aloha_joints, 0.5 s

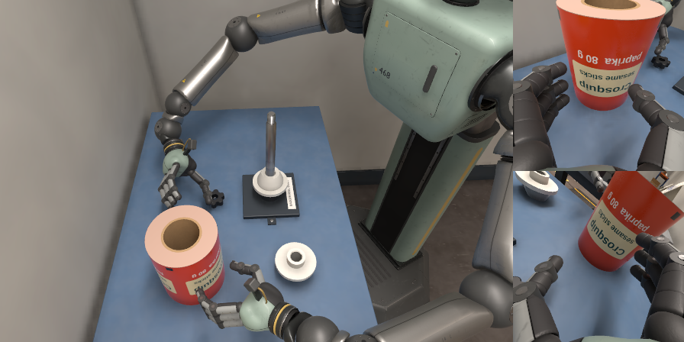R joints 63 46 -89 67 -20 56 101, 624 -141 101, 9 97 -24, 82 6 57, 92, tips 0 -56 145, 23 53 147, 0 54 147, -23 50 147. L joints 26 31 -15 81 -62 7 115, 648 119 123, 42 -86 -29, -90 -43 -3, 77, tips 0 48 145, 23 -47 147, 0 -47 147, -23 -46 147. Torso joints 657. Base. Camera 720 438 818, -30 -60 -74, -89 46 -1
[0.458, 0.533, -0.256, 1.422, -1.075, 0.123, 2.006, 0.61, 0.000, 0.048, 0.145, 0.023, -0.047, 0.147, 0.000, -0.047, 0.147, -0.023, -0.046, 0.147, 1.094, 0.807, -1.548, 1.178, -0.343, 0.977, 1.755, 0.73, 0.000, -0.056, 0.145, 0.023, 0.053, 0.147, 0.000, 0.054, 0.147, -0.023, 0.050, 0.147, 0.657, 0.000, 0.000, 0.000]

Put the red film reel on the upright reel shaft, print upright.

[0.451, 0.525, -0.256, 1.406, -1.068, 0.133, 2.001, 0.61, 0.000, 0.048, 0.145, 0.023, -0.047, 0.147, 0.000, -0.047, 0.147, -0.023, -0.047, 0.147, 1.161, 0.437, -1.594, 0.571, -0.475, 1.289, 2.246, 0.63, 0.000, -0.049, 0.145, 0.023, 0.047, 0.147, 0.000, 0.047, 0.147, -0.023, 0.047, 0.147, 0.657, 0.000, 0.000, 0.000]
